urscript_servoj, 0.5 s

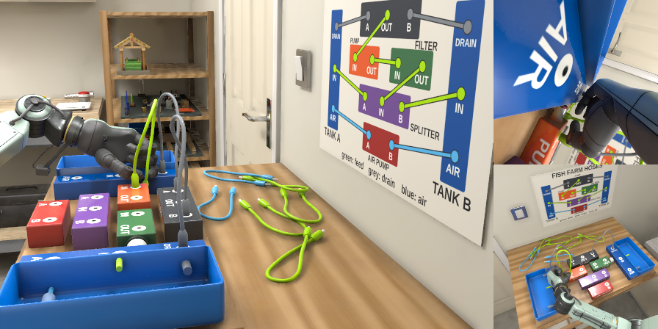R joints -48 7 107 -54 -71 -28, 575 241 71, 62 -69 -38, 70 70 -13, 6, tips 22 38 128, 24 74 130, 8 52 90, -13 49 79. Torso joints 699. Base. Camera 532 -835 371, 22 94 -25, 97 -23 0
servoj([-0.8444, 0.1141, 1.8592, -0.9454, -1.2437, -0.4898])
rq_move(242)
set_thumb([0.022, 0.038, 0.128])
set_index([0.024, 0.074, 0.130])
set_middle([0.008, 0.052, 0.090])
set_ring([-0.013, 0.049, 0.079])
set_torso([0.699])
set_base([0.000, 0.000, 0.0000])

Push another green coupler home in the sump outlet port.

servoj([-0.8333, 0.1143, 1.8587, -0.9384, -1.2348, -0.4960])
rq_move(255)
set_thumb([0.022, 0.044, 0.128])
set_index([0.024, 0.069, 0.130])
set_base([0.000, 0.000, -0.0001])
